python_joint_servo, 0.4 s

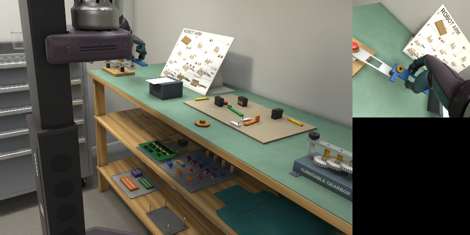R joints -54 70 13 62 113 -48 -77, 463 523 971, 0 -4 -100, 100 1 0, 25, tips 15 26 124, 24 65 125, 7 66 125, -10 43 56, -22 42 51. Torso joints 876. Base. Camera -308 -997 1301, 53 77 -36, 83 -55 4
arm.servo_j([-0.940, 1.226, 0.230, 1.090, 1.975, -0.845, -1.350])
arm.gripper.move(0.025)
arm.move_thumb(0.015, 0.026, 0.124)
arm.move_index(0.024, 0.065, 0.125)
arm.move_middle(0.007, 0.066, 0.125)
arm.move_ring(-0.010, 0.043, 0.056)
arm.move_little(-0.022, 0.042, 0.051)
torso.move(0.876)
base.move(0.000, 0.000, 0.000)

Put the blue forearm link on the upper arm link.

arm.servo_j([-0.940, 1.233, 0.229, 1.086, 1.973, -0.844, -1.349])
arm.gripper.move(0.010)
arm.move_thumb(0.017, 0.049, 0.117)
arm.move_index(0.023, 0.054, 0.122)
arm.move_middle(0.006, 0.054, 0.120)
arm.move_ring(-0.010, 0.044, 0.056)
